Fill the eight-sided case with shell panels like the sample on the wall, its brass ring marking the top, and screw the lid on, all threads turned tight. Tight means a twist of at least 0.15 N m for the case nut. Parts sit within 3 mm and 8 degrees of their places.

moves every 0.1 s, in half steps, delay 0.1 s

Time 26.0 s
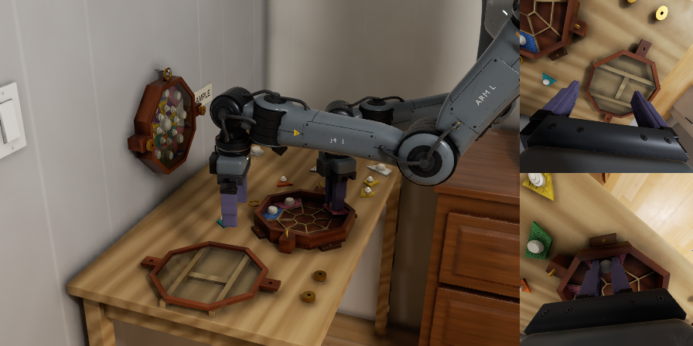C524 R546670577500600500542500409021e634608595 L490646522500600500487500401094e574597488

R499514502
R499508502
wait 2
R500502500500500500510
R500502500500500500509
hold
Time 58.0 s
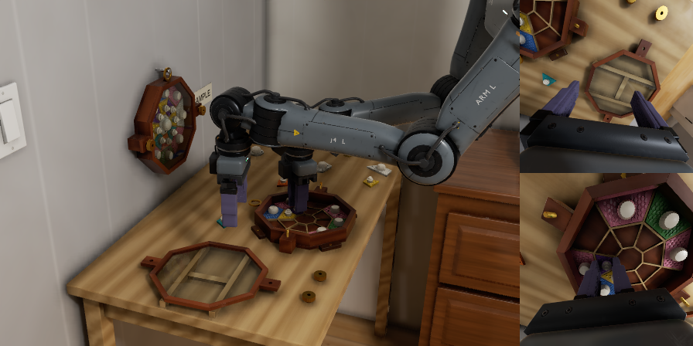C524 R524671579500600500542500409024e613607590 L490646522500600500487500401094e574597488

R514456529500510500500
R524470553500518500500
R533484575500524500500
R542494594501530498500
R548498607501534498500e537504521
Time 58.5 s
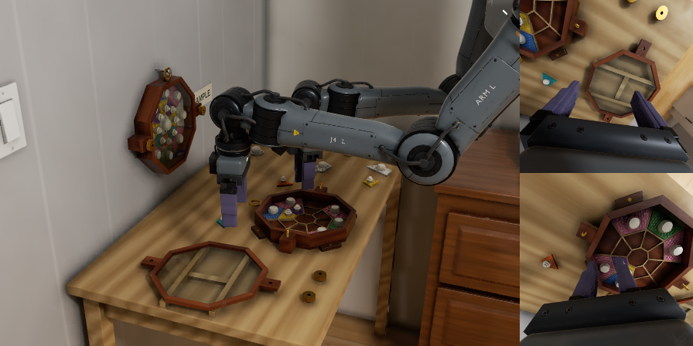C524 R530661593499600500527500404034e622608596 L490646522500600500487500401094e574597488

R548500612500536500500e535502516
R548500612500538500500e530500510
R550502612500538500500e525500508
R550502612500536500500e517500507
R550500612501536498500e510500508
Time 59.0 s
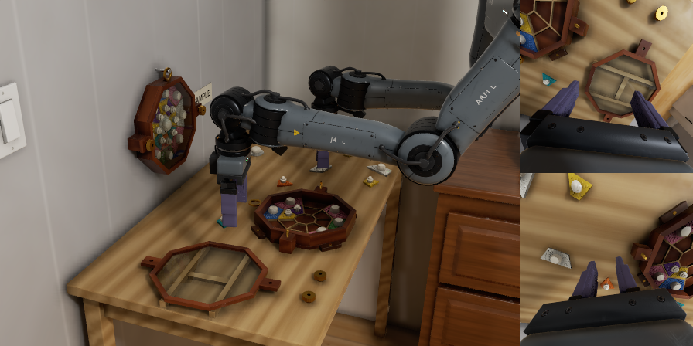C524 R543660621500600499495499400034e629608598 L490646522500600500487500401094e574597488

R547500614503536499500
R547500614503536499500
R548502612500536500500
R546506606500536500500
R543510597503532499500
